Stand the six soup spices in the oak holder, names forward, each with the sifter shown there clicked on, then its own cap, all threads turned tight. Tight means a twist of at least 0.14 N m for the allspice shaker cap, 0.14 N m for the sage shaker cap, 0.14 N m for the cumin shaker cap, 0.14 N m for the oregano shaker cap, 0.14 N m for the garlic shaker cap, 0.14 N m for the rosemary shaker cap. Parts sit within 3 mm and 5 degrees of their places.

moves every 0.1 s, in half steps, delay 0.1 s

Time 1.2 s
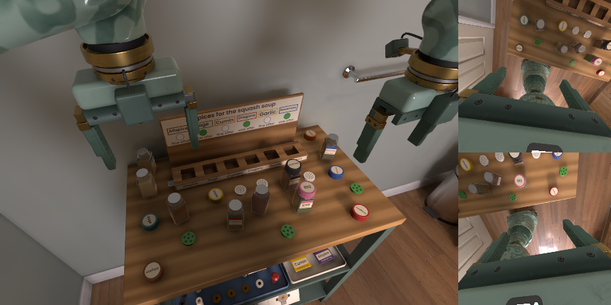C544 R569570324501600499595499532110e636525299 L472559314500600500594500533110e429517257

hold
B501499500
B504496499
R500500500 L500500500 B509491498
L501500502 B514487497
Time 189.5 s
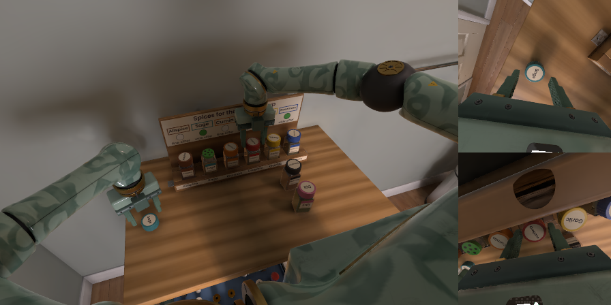C544 R518625392501600499598500520053e575553351 L441640337499600500581501559060e421568270

hold
R501500498500500500487
hold
hold
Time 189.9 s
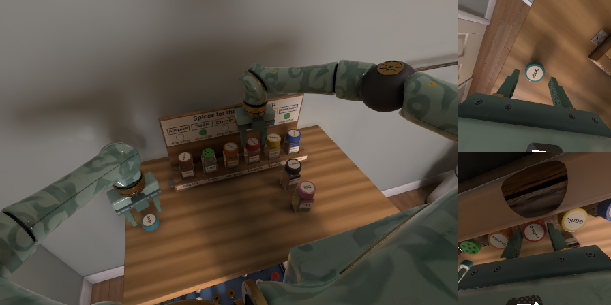C544 R518626391501600499598500521044e575553351 L441640337499600500581501559060e421568270

R502498501
hold
hold
R500498500500500500490
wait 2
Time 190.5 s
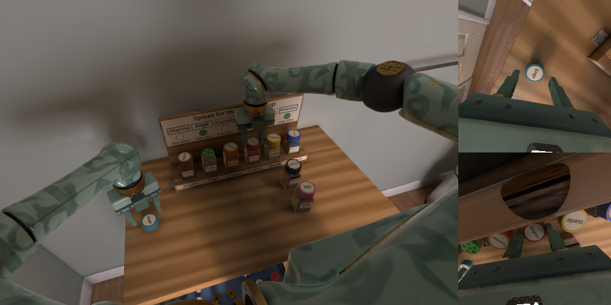C544 R518626392501600499598500521045e575553351 L441640337499600500581501559060e421568270

hold
hold
hold
R501500498500524500500
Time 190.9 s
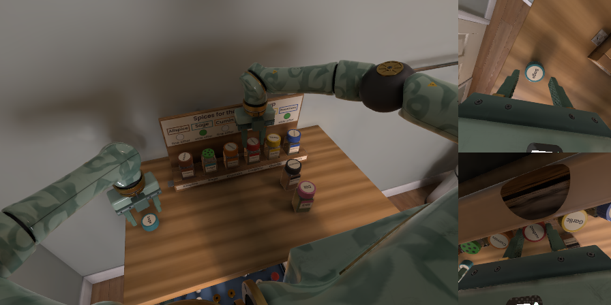C544 R518626392501600499598500521044e575553351 L441640337499600500581501559060e421568270

R501500498500568500500
R501500498500602500500
R502500501500612500500
R502500501500614500500
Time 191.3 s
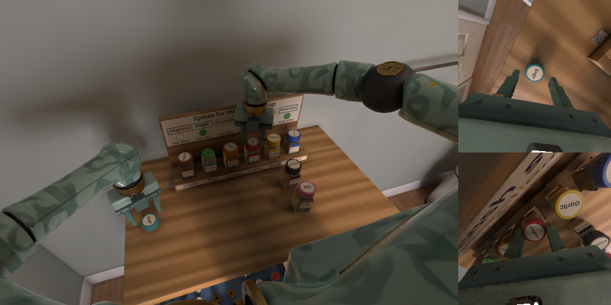C544 R518626391500600499595499470044e575554351 L441640337499600500581501559060e421568270

R503500499500614500500
R503500499501614498500
R503500499499614497500
R503502499499614497500
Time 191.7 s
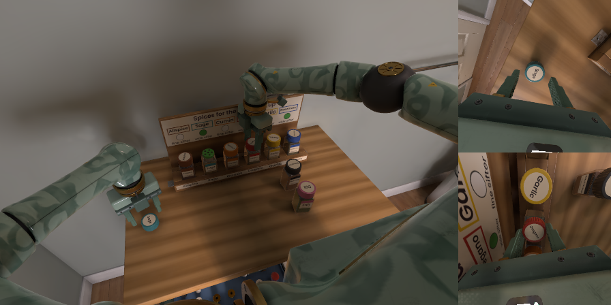C544 R518626392500600499543499410044e576554351 L441640337499600500581501559060e421568270

R503502499501614498500e503512499
R503502497501614498500
R503502497498614499500
R503502497498614499500
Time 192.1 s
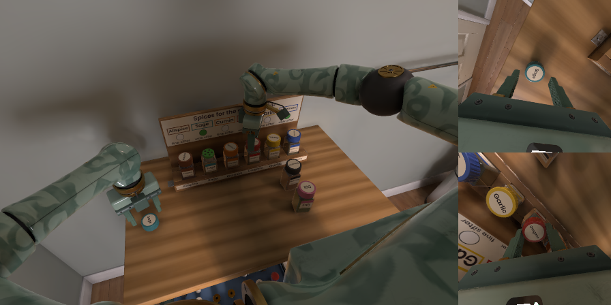C544 R518626392500600499464499407044e576556351 L441640337499600500581501559060e421568270

R503502497499614497500
R501502496499614497500
R501502496499614497500
R501502496499598497500
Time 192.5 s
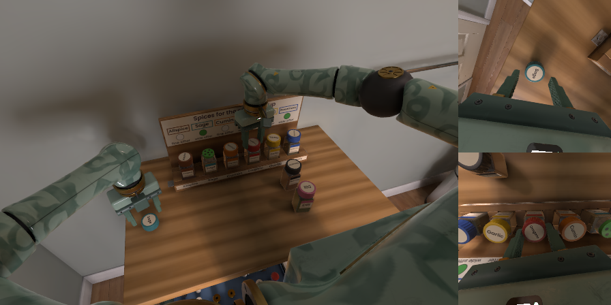C544 R518626392500600499407499463044e576556351 L441640337499600500581501559060e421568270

R503502497498568499500
R503502497498536499510
R503502497499514497509
hold
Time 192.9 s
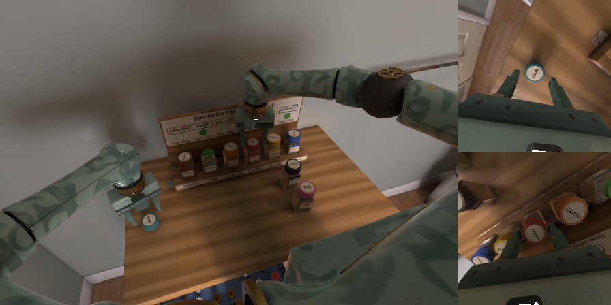C544 R518626392500600498400500505054e576557351 L441640337499600500581501559060e421568270

R501498498500500500500
R501498498500474500500
R500498500500430500500
R500498500499398502500
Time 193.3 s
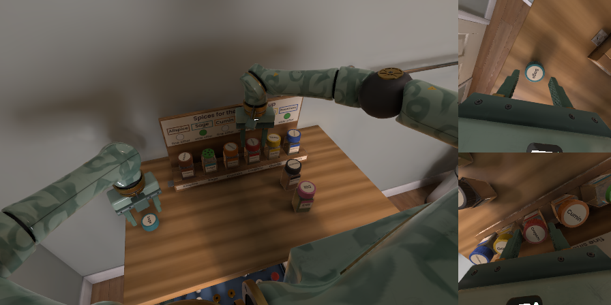C544 R518626391501600498400500493053e576557351 L441640337499600500581501559060e421568270

R500498500499386502500
R501498498501384503500
R501498498501384503500
R500498500499384502500
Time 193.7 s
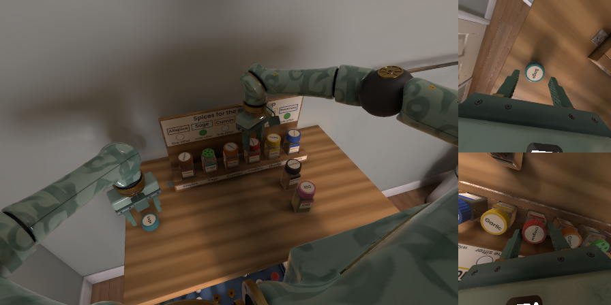C544 R518626391500600498437499423053e576556351 L441640337499600500581501559060e421568270

R500500500500384500500
R501500498500384500500
R501498498499384502500
R500498500499384502500
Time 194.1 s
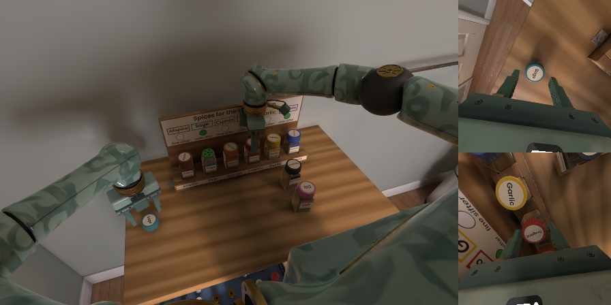C544 R518626391500600498515498401053e575555351 L441640337499600500581501559060e421568270

R500500500499386502500
R500500500500386500500
R501498498500384500500
R501498498501384503500
